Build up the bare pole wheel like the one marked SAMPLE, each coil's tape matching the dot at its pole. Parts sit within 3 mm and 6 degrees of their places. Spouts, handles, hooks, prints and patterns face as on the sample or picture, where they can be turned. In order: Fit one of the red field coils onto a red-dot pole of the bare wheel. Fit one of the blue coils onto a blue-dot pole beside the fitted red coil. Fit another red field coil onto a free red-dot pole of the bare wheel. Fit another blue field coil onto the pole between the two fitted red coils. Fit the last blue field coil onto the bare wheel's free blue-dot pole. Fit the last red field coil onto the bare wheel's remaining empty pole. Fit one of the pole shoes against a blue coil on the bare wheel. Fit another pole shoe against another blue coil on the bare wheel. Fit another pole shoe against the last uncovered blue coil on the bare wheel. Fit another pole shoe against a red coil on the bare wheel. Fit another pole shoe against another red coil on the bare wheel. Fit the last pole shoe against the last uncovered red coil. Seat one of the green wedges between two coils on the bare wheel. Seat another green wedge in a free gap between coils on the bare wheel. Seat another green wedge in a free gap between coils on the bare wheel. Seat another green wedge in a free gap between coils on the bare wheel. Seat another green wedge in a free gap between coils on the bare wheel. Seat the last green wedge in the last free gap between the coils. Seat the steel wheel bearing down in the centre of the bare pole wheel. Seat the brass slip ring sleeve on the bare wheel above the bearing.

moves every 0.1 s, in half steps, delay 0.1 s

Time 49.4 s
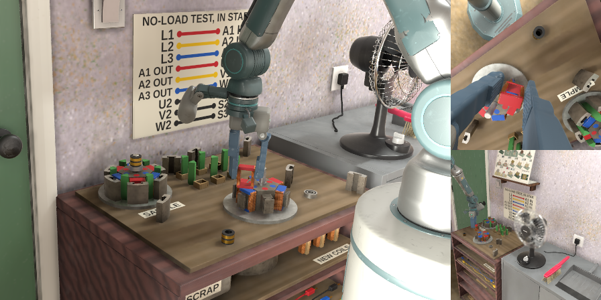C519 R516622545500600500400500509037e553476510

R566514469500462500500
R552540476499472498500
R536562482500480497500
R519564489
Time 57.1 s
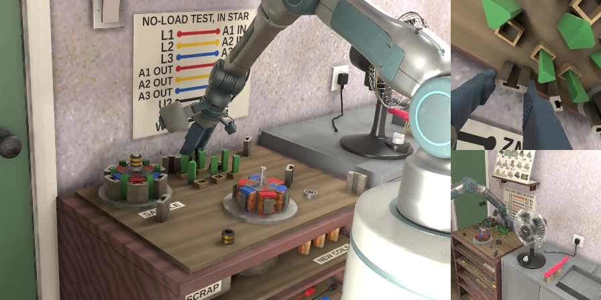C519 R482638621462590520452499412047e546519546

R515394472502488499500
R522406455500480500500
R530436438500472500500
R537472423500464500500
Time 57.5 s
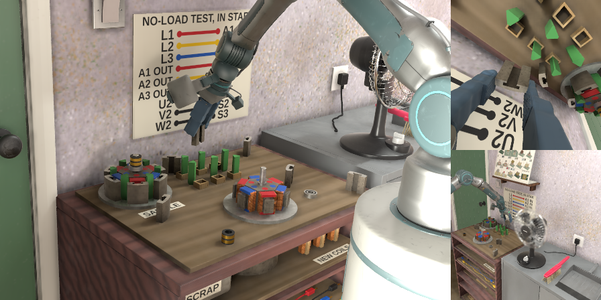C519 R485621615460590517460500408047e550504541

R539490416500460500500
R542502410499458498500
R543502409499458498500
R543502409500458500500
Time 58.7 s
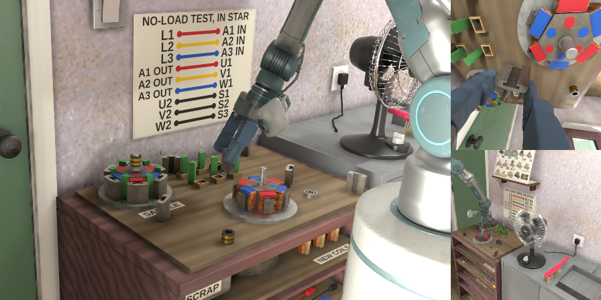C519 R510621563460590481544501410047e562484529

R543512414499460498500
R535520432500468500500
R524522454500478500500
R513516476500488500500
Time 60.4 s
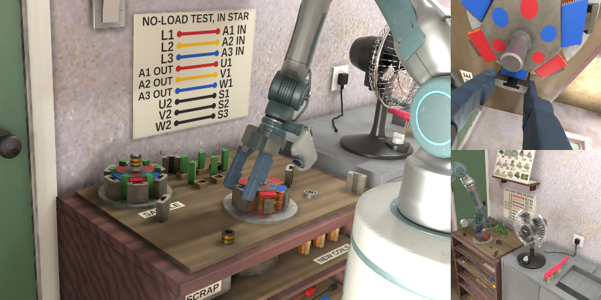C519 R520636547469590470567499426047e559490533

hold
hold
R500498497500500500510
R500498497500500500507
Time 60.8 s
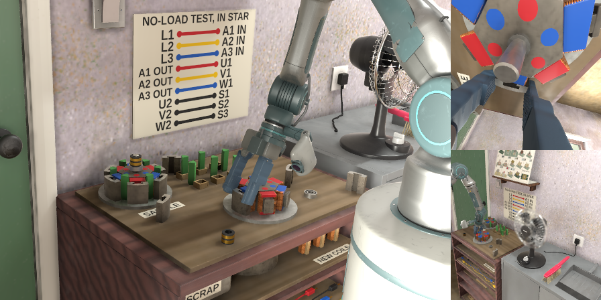C519 R520638547469590470567499426047e558491534

hold
hold
hold
R502496496
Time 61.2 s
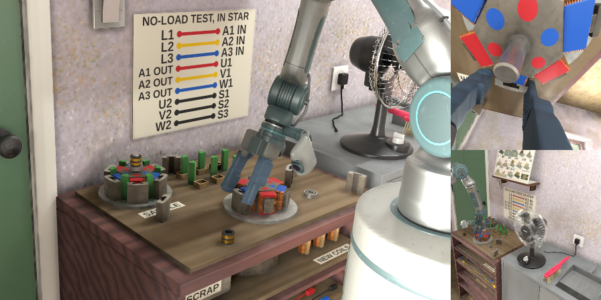C519 R520638547469590470567499426054e558491534

R504492495
R506480498
R512464504
R528446515503498498500
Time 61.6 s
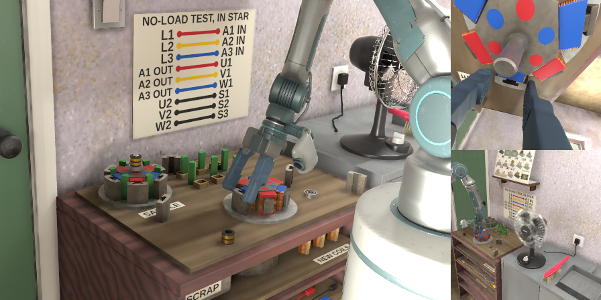C519 R520636547469590470567499426054e559490534

R550436526505496494506
R572440540509494491500
R588454549509492489500
R597474554511492488500
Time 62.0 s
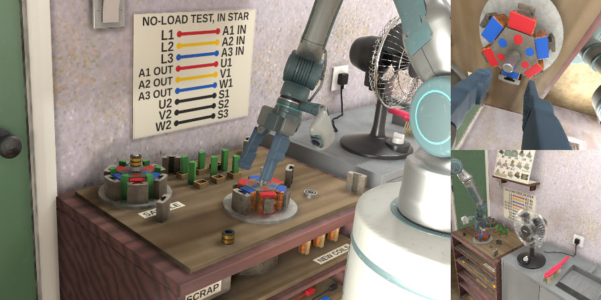C519 R531624553473592473570500428060e567482529

R600490559512492486500
R603504560514492488500
R603512560514490488500
R604518562514490488500
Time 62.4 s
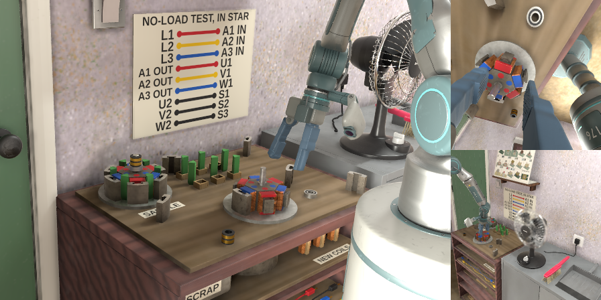C519 R549623563480596479573500432060e577479529

R601520561514492488500
R603520560514492488500
R603520560515492487500
R604518562515492487500
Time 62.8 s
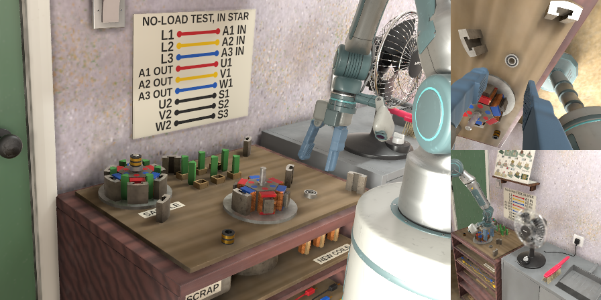C519 R572627577489598487578500437060e586482535

R602518563515492487500
R600518559514492488500
R592518555515492490500
R573514542511494492500
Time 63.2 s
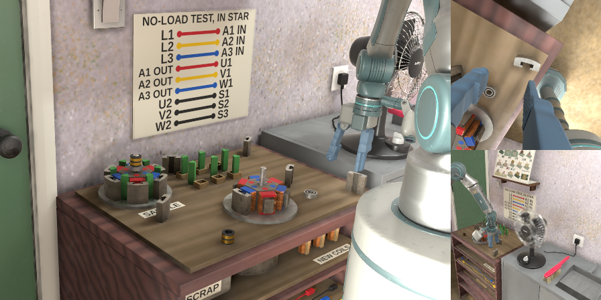C519 R592631590496600495581500441060e594486540

R548508527508496494500
R524504513
R508500504503498498500
hold
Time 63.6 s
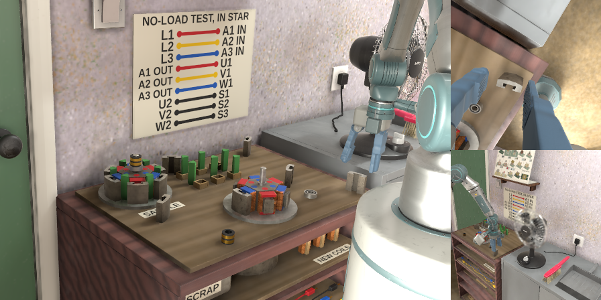C519 R600633595499600500582500443060e599488542

hold
hold
R500506497
R499518498
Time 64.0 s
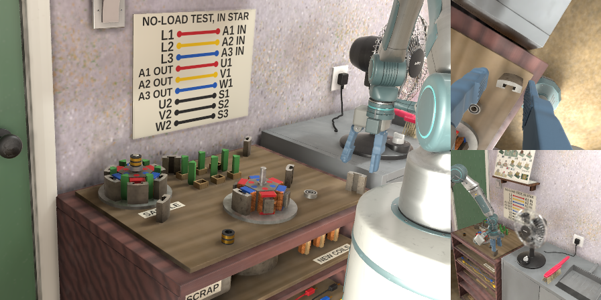C519 R600633595500600500583500444060e599488542

R497532500499502498500
R496538501
R496530498
R498516497500500500460
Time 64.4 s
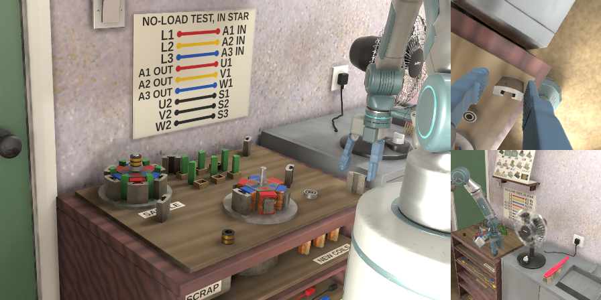C519 R600640595501600499582499443060e598492546

R499502498501500502460
R499498498501500502460
R499498498500500500460
R499498498502500499490
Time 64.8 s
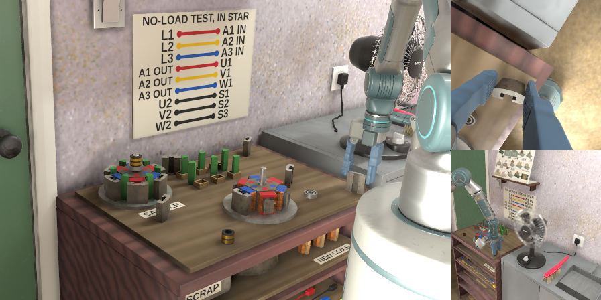C519 R599641595500600500582500443047e598494547

R499498498502500499490
R500498497500500500490
hold
hold
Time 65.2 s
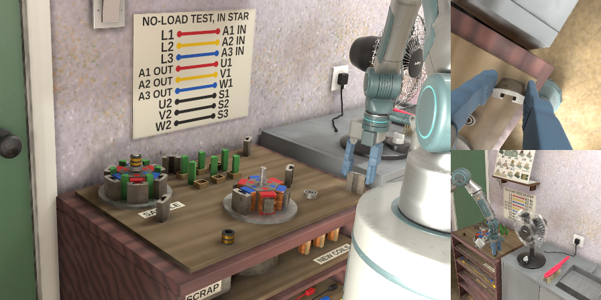C519 R599641596500600500582500443047e598494547

R500498497
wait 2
R495484496500498500500
R487466495500494500500
R463448492502488499500
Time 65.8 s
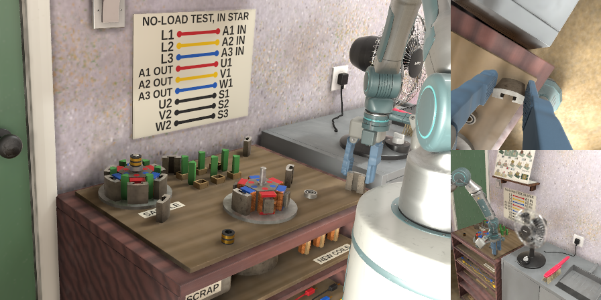C519 R599640596500600499583499444047e598493547

R439442486500480500500
R413450483500470500500
R395464483501464502500
R387472481501460502500
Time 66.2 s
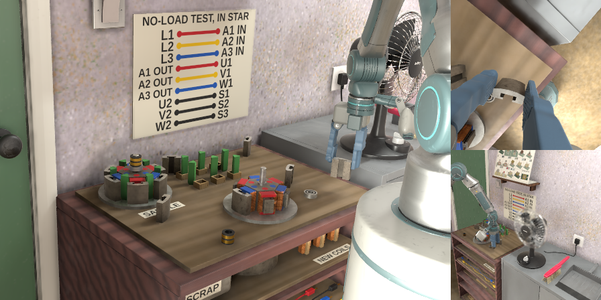C519 R585630593501600500591499458047e591487540

R386474480500460503500
R385474478498460501500
R385476478500460503500
R384476481501460502500
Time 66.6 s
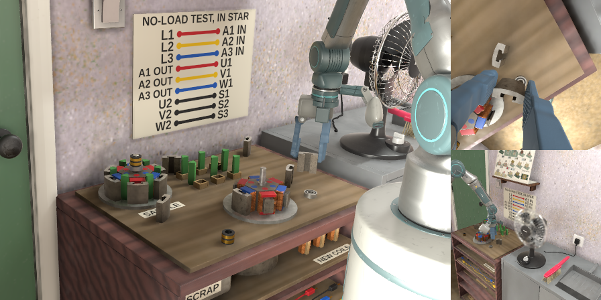C519 R562626590501600500599499485047e579484536

R387480481501462502500
R391492481501462502500
R401506481500466503500
R426516486500474503500
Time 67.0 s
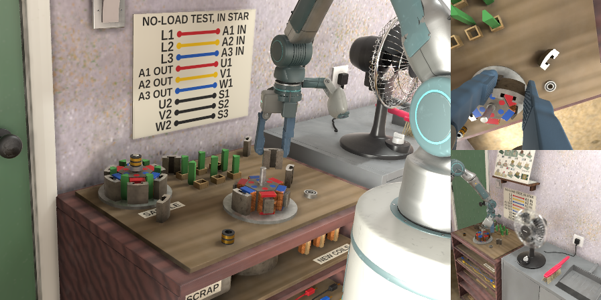C519 R540624587501600501599499512047e567484532

R455518492500484503500
R481510497
hold
R500496497
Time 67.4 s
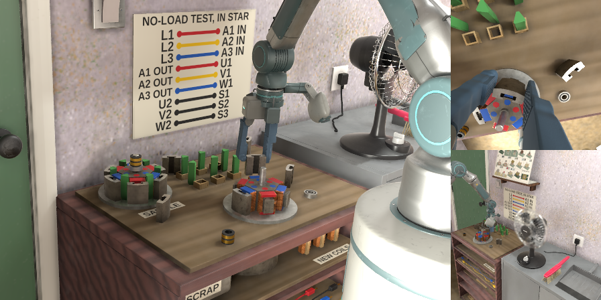C519 R531627586500600500598500522047e561488532

hold
hold
R501500494
R500504490499500498500
R502510489
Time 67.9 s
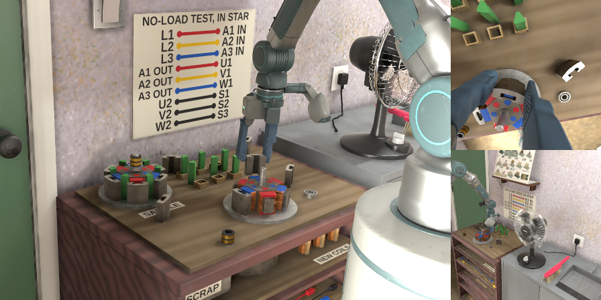C519 R531627586500600500598500522047e561488532

R501516494
R502536496
R500552497
R500548497
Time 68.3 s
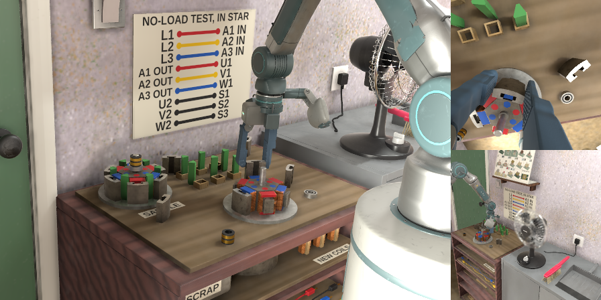C519 R532632585501600500598500522047e560490534

R500528497
R500508497
hold
hold
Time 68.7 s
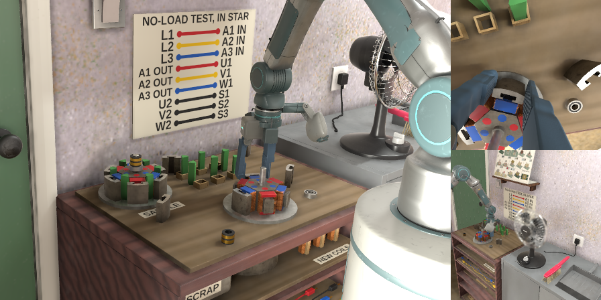C519 R532639584501600500598500522047e558495538

R500496497
hold
R500498497500500500510
R500498497500500500507
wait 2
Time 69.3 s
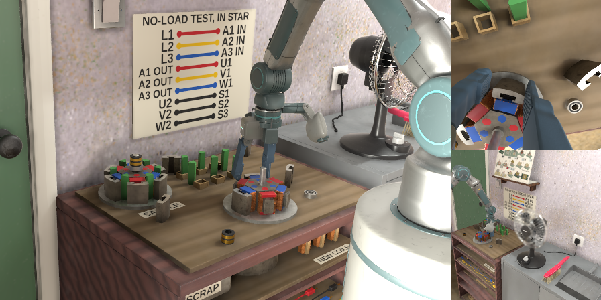C519 R532639585501600500598500522057e558495538

R500496497
R503494498
R503482498
R503464498
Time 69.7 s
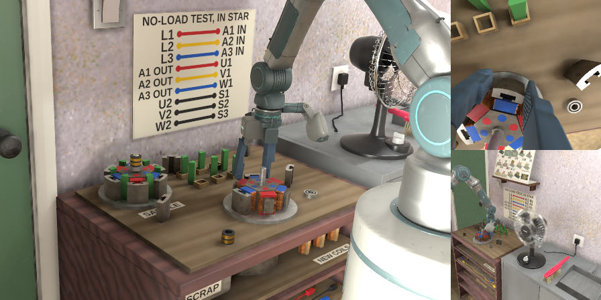C519 R532639585501600500598500522054e558495538

R491444501503500500500
R474428511508500501500
R445436526514502502500
R417462541519502503500
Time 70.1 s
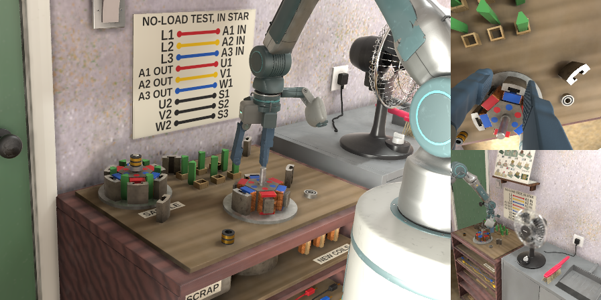C519 R530630586500600502598500522054e559489533

R398492549523504506500
R390506555526504506500
R390508555527504508500
R390510555527504508500
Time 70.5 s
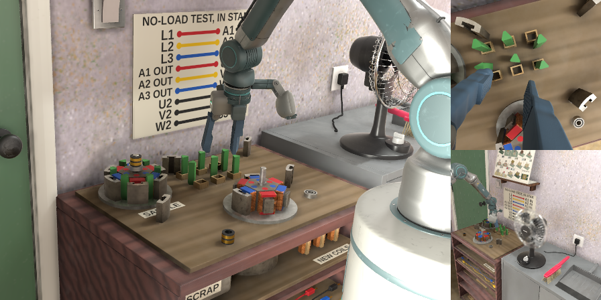C519 R509626597497598519598499519054e551492531

R391510554527504508500
R391514554529504507500
R406514546525504504500
R429514535519502503500
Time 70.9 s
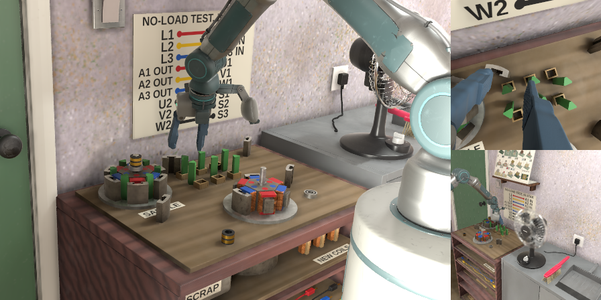C519 R487629609495593536599499516054e540503532

R459508521512500504500
hold
R498498501
hold
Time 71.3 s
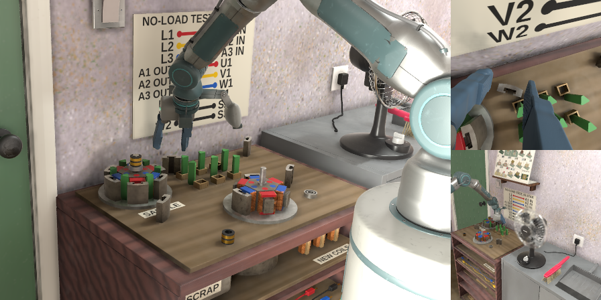C519 R479631613494590543599500515054e534510532

hold
R502510499
R502522499
R500536500500502500500
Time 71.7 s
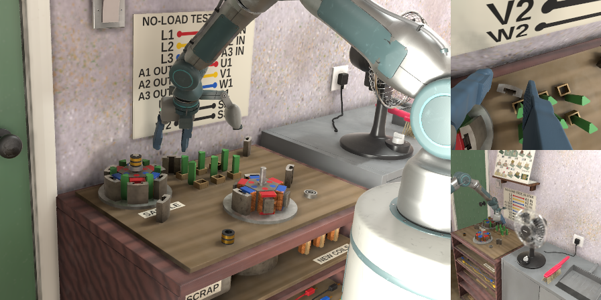C519 R479632613494590543599500515054e534511532

R498538501
R499532498
R500518497500500500460
R500506497502500499460
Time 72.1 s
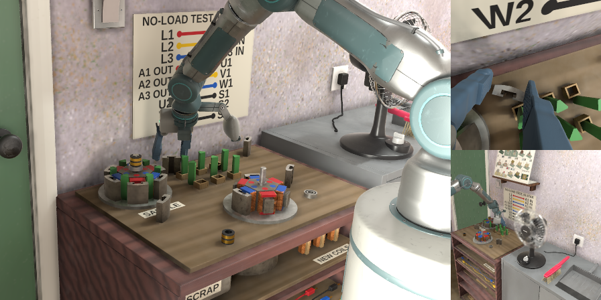C519 R479640613494590543599500514054e532516534

R500500497502500499460
hold
R500496497500500500490
R500496497500500500490
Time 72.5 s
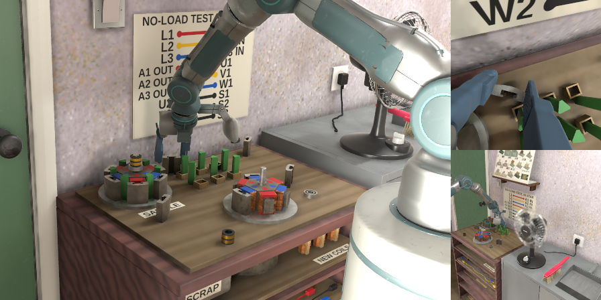C519 R479641613495590543599499514047e532517534

R500496497500500500490
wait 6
R500494497
hold
hold
R502478496
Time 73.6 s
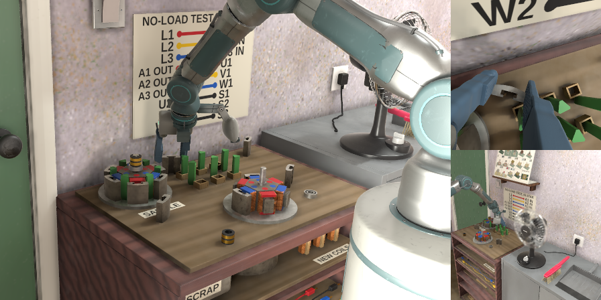C519 R479640613495590543599499514047e532517534

R504458495
R505426494501504502500
R512408489498508501500
R519404482498514501500
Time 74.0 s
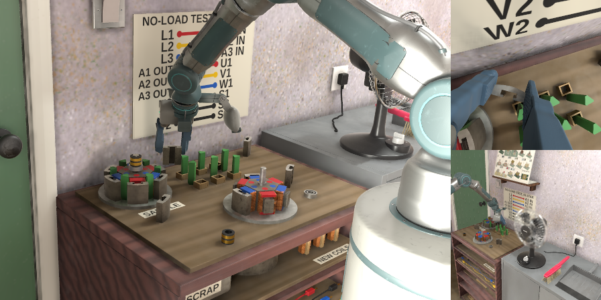C519 R479631613495590544599499513047e533512533

R529422475500522500500
R539452468500530500500
R546474461500536500500
R551488457500540500500
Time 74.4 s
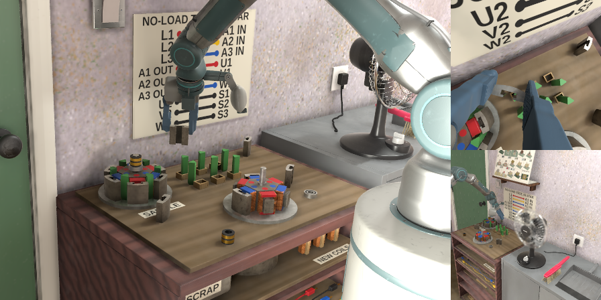C519 R485618608502590543600500496047e537500527

R551490457500542500500
R552490456499542498500
R552490456499542498500
R552490456500540500500
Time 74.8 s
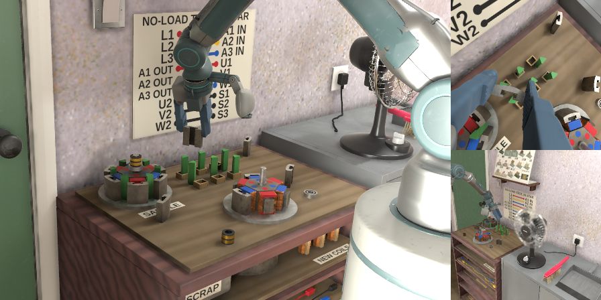C519 R494616601513590542596500471047e539495523

R552490456498540501500
R551490454498540501500
R550488456500542500500
R550490456499542498500
